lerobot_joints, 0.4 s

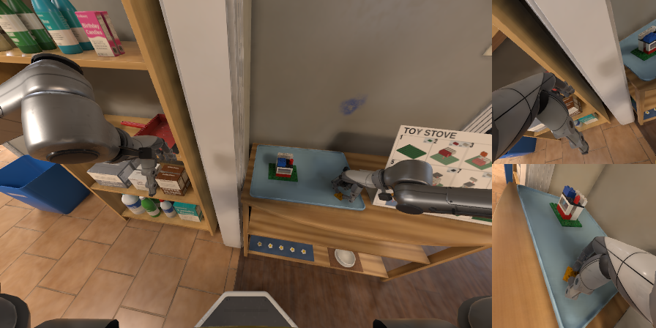R joints 52 94 -88 126 52 -18 35, 507 -377 14, -4 6 -100, 84 54 0, 5, tips 17 35 122, 19 66 123, 7 47 74, -11 44 66. L joints 58 75 -29 140 -107 98 -108, 432 224 230, 0 0 -100, -100 0 0, 104, tips 9 10 133, 25 -112 135, 6 -113 135, -11 -113 131. Torso joints 623. Base. Camera 135 0 564, 70 0 -71, 0 -100 0
{"right_j1.pos": 51.7, "right_j2.pos": 94.3, "right_j3.pos": -87.6, "right_j4.pos": 126.1, "right_j5.pos": 52.1, "right_j6.pos": -18.3, "right_j7.pos": 35.2, "right_grip.pos": 5, "right_thumb_x.pos": 17.1, "right_thumb_y.pos": 35.2, "right_thumb_z.pos": 122.2, "right_index_x.pos": 18.6, "right_index_y.pos": 66.2, "right_index_z.pos": 122.9, "right_middle_x.pos": 6.6, "right_middle_y.pos": 47.0, "right_middle_z.pos": 74.2, "right_ring_x.pos": -10.7, "right_ring_y.pos": 43.6, "right_ring_z.pos": 66.2, "left_j1.pos": 58.2, "left_j2.pos": 74.6, "left_j3.pos": -28.7, "left_j4.pos": 140.5, "left_j5.pos": -107.3, "left_j6.pos": 97.8, "left_j7.pos": -107.8, "left_grip.pos": 100, "left_thumb_x.pos": 8.8, "left_thumb_y.pos": 10.0, "left_thumb_z.pos": 133.1, "left_index_x.pos": 24.9, "left_index_y.pos": -112.4, "left_index_z.pos": 134.9, "left_middle_x.pos": 6.5, "left_middle_y.pos": -112.6, "left_middle_z.pos": 135.3, "left_ring_x.pos": -11.4, "left_ring_y.pos": -113.2, "left_ring_z.pos": 131.3, "t1.pos": 623.1, "forward.pos": 0.0, "left.pos": 0.0, "turn_left.pos": 0.0}

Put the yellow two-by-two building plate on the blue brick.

{"right_j1.pos": 55.4, "right_j2.pos": 95.4, "right_j3.pos": -87.9, "right_j4.pos": 128.0, "right_j5.pos": 57.1, "right_j6.pos": -20.7, "right_j7.pos": 32.4, "right_grip.pos": 0, "right_thumb_x.pos": 17.2, "right_thumb_y.pos": 39.7, "right_thumb_z.pos": 121.0, "right_index_x.pos": 19.1, "right_index_y.pos": 62.0, "right_index_z.pos": 122.4, "right_middle_x.pos": 6.6, "right_middle_y.pos": 47.0, "right_middle_z.pos": 70.3, "right_ring_x.pos": -10.7, "right_ring_y.pos": 44.7, "right_ring_z.pos": 62.3, "left_j1.pos": 58.2, "left_j2.pos": 74.7, "left_j3.pos": -28.7, "left_j4.pos": 140.5, "left_j5.pos": -107.3, "left_j6.pos": 97.8, "left_j7.pos": -107.8, "left_grip.pos": 100, "left_thumb_x.pos": 8.8, "left_thumb_y.pos": 10.0, "left_thumb_z.pos": 133.1, "left_index_x.pos": 24.9, "left_index_y.pos": -112.4, "left_index_z.pos": 134.9, "left_middle_x.pos": 6.5, "left_middle_y.pos": -112.6, "left_middle_z.pos": 135.3, "left_ring_x.pos": -11.4, "left_ring_y.pos": -113.2, "left_ring_z.pos": 131.3, "t1.pos": 623.1, "forward.pos": 0.0, "left.pos": 0.0, "turn_left.pos": 0.0}
